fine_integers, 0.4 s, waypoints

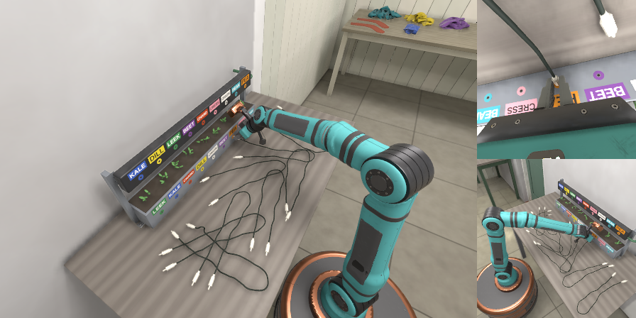R 820 -86 50, 62 19 -76, -29 96 0, 12. Camera 128 497 833, 53 -45 -72, -66 -75 -2
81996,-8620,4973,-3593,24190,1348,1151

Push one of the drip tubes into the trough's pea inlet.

83011,-8258,4970,-3523,23872,1348,9
